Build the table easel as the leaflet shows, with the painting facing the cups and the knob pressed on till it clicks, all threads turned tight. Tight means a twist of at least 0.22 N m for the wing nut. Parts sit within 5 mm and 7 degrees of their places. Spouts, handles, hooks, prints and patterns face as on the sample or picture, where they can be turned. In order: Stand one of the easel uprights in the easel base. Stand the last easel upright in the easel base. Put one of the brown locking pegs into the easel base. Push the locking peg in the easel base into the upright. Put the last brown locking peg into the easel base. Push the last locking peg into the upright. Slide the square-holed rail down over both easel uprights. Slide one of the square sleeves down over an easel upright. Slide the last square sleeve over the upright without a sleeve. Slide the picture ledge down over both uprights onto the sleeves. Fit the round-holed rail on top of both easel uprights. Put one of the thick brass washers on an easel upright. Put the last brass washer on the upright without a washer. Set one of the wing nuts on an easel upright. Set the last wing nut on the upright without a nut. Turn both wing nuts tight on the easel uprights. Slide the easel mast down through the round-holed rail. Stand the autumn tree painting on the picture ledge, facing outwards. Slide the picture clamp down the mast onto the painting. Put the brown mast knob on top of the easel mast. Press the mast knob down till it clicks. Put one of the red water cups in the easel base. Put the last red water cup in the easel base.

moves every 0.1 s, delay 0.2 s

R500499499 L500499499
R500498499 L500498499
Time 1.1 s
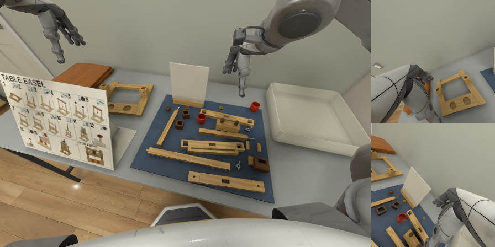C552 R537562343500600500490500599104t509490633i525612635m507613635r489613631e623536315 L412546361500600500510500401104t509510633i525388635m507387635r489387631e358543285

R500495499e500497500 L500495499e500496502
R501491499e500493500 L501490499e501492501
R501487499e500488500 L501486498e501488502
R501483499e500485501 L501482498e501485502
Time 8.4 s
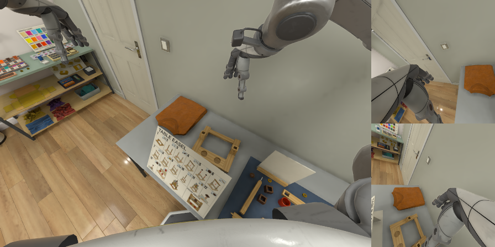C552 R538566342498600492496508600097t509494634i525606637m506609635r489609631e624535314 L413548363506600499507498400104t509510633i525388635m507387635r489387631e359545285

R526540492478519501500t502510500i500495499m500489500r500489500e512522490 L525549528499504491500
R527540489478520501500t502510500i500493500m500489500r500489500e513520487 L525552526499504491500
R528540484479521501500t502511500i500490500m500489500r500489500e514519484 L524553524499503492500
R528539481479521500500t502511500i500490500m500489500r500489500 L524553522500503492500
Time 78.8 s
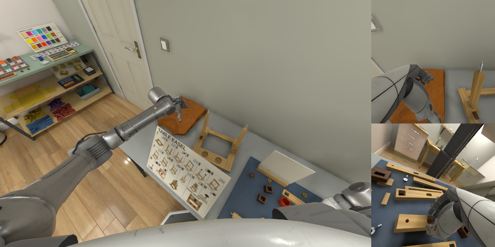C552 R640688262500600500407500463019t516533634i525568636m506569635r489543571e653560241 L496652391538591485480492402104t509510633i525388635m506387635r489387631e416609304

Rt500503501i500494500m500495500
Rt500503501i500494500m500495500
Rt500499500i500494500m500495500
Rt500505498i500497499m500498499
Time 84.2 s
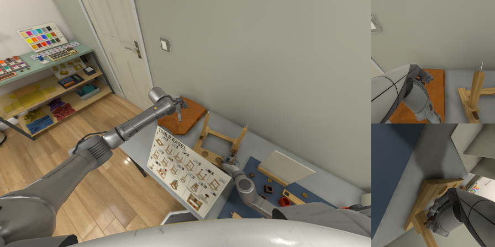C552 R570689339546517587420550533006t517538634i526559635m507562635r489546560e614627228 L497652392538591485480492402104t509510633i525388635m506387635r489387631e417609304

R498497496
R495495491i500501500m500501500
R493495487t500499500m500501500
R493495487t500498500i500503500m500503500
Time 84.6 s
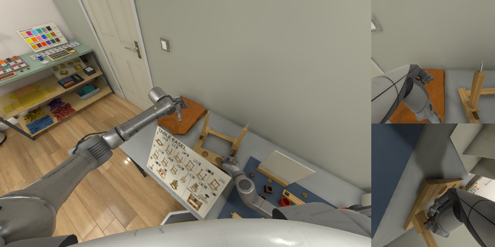C552 R569688337546517587420550533010t516536634i527561635m507564635r489546560e614627227 L497652391538591485480492402104t509510633i525388635m506387635r489387631e417609304

R496496492t499494500i500509500m500507500r500499503
R498498497t499494500i500510500m500507500r500498506
Rr500497507
Ri499503500r500498507
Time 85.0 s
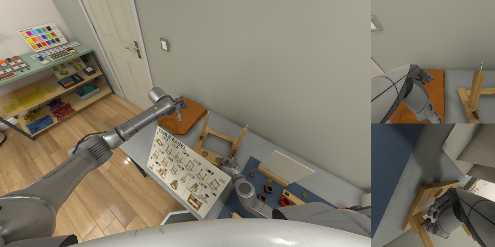C552 R568687334546517587420550533019t516533634i526567635m507569635r489546562e614626225 L497652391538591485480492402104t509510633i525388635m506387635r489387631e417609304

hold
Rr500500503
R500498495500502503500t499497500i500503500m500503500
R501497489499506508500t499493500i500506500m500507500r500500501
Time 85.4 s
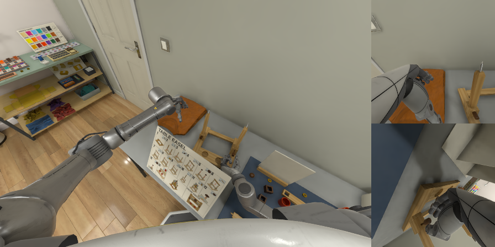C552 R568687334546517587420550533026t515530634i525572635m507572635r489543570e614627225 L497652391538591485480492402104t509510633i525388635m506387635r489387631e417609304

R502494482499510515500t498490500i500509500m500510500e498497483
R504488477500514521500t498489500i500511500m500511500
R508483479501516524500t498489500i500511500m500511500
R511482484501517526500t498489500i500511500m500510500
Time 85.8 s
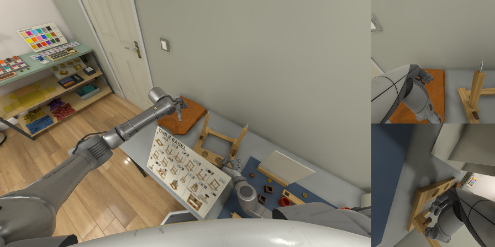C552 R569685327553528580417534544045t514520634i526581635m507582635r489543571e613625217 L497652391538591485480492402104t509510633i525388635m506387635r489387631e417609304

R513483490501517526500t498489500i500511500m500510500
R514484495501518525500t498489500i500511500m500511500
R515486499501518525500t498489499i500511500m500511500
R516488502500517525500t498489499i500511500m500511500
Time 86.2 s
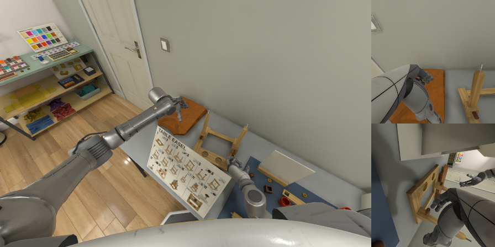C552 R574680323557547568422505562069t512508634i526594635m507594635r489543571e611623209 L497652392538591485480492402104t509510633i525388635m506387635r489387631e417609304

R515490504500516525500e495501494
R515491506500516525500e496502498
R514493508499517525500
R513494509499516525500
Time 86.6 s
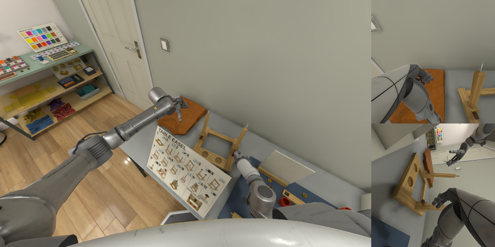C552 R582676324549570552446477581095t510496633i526607635m507606635r489543571e608623203 L497652392538591485480492402104t509510633i525388635m506387635r489387631e417609304

R512496511498516525500
R510497512498516525500
R508498513498515526500e501505512
R507499513497515526500
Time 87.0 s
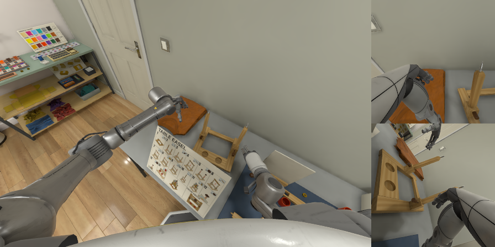C552 R586675328533585542474466590095t510495633i526607635m507606635r489543571e607624204 L497652392538591485480492402104t509510633i525388635m506387635r489387631e417609304

R505501514497515526500
R503501515497514525500
R501502515496514525500
R499503516495514526500
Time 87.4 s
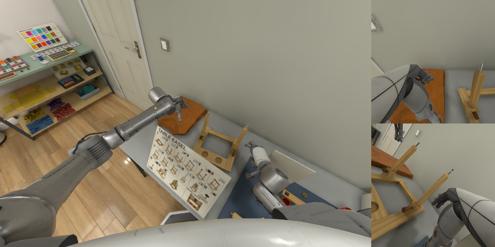C552 R588676333505594534508466594095t510495633i526607635m507606635r489543571e607626208 L496652391538591485480492402104t509510633i525388635m506387635r489387631e416609304

R496504516494513526500e502505520
R493505515494513527500e501505520
R490507513494513526500e498506518
R487509511494512524500
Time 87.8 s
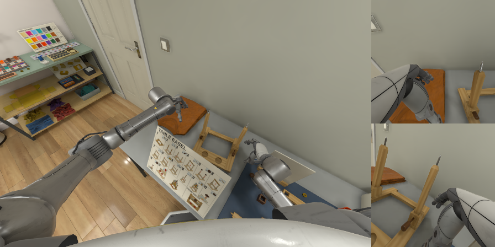C552 R586678340475593528537482591095t510495633i526607635m507606635r489543571e607629216 L496652391538591485480492402104t509510633i525388635m506387635r489387631e417609304

R486511508494509519500
R486513505496505512500
R487514504498502505500
R488514503500501501500
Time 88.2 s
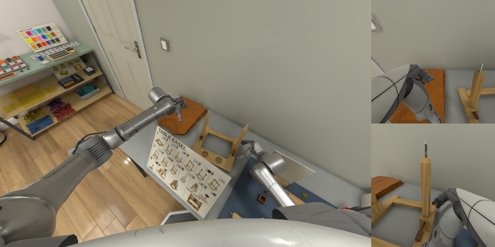C552 R579683345449582526553506585095t510495633i526607635m507606635r489543571e604632223 L496652391538591485480492402104t509510633i525388635m506387635r489387631e416609304

R491511502
hold
hold
R500499499
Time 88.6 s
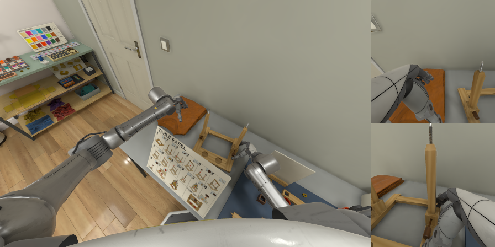C552 R575688346448581527554507584095t510495633i526607635m507606635r489543571e600635224 L497652391538591485480492402104t509510633i525388635m506387635r489387631e417609304

hold
Rt501505501i500496500m500497500
Rt501507501i500495500m500495500
Rt501506500i500495500
R499499499t501504500i500495500m500495500
Rt500498500i500495500m500495500
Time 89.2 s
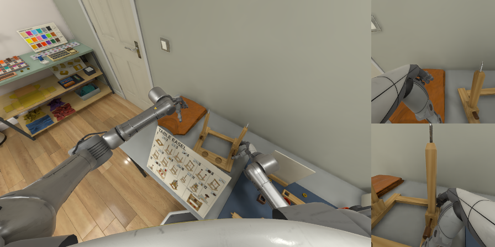C552 R576688346448581527554507584088t510499634i526603635m507604635r489543571e600635224 L497652391538591485480492402104t509510633i525388635m506387635r489387631e417609304

Ri500495500m500495500
Rt500504500i500499500m500499500
Rt501514501i500496501m500496500r500501499
Rt501523500i499491501m500492499r500500497
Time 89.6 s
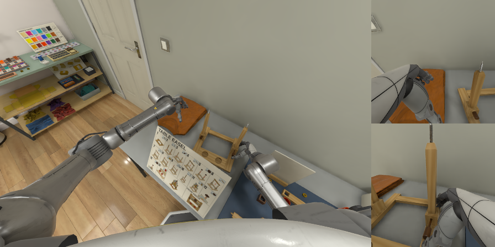C552 R575688346448581527554507584083t510499634i526598635m507599635r489543571e600635224 L497652391538591485480492402104t509510633i525388635m506387635r489387631e417609304

Rt501529499i499486501m499487499r500500497
Rt500525499i499486500m499486499r500500497
Rt500522498i499484499m499485498r500500497
Rt499519497i499481498m500482497r500500497
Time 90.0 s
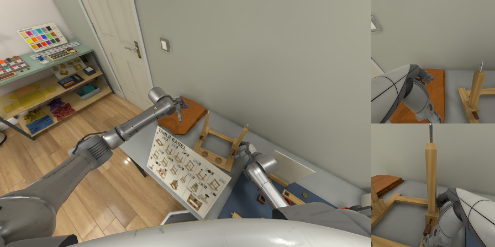C552 R576688346448581527554507584073t512508634i525597636m507597635r489543568e600635224 L497652391538591485480492402104t509510633i525388635m506387635r489387631e417609304

Rt499519496i499480498m500482497r500501497
Rt499520495i500481497m500483496r500501497
Rt498522495i500483497m500485497r500501497
Rt498523495r500501497
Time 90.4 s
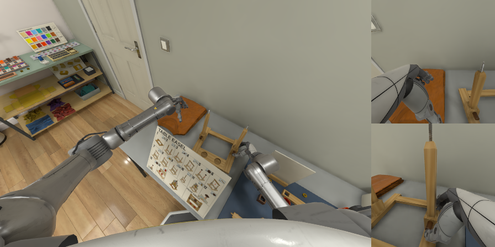C552 R575688346448581526554507584051t513519634i525586636m506586635r489544565e600635224 L496652391538591485480492402104t509510633i525388635m506387635r489387631e416609304

Rt498525495i499486498m500488498r500501498
Rt498525495r500501499
Rt497525494r500502499
Rt497525494r500501499
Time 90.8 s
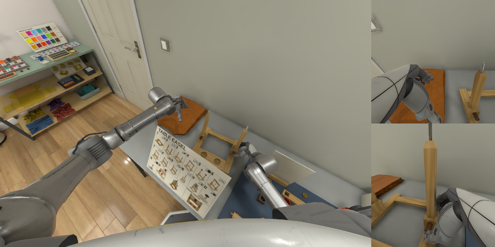C552 R575688346448581526554507584051t513517634i525584635m506584635r489546561e599635224 L496652391538591485480492402104t509510633i525388635m506387635r489387631e416609304

Rt497525495
Rt496525495
Rt496525495
Rt495525495
Rt495525495i500487498
Rt495525494m501489497
Rt494525494
Rt494525494
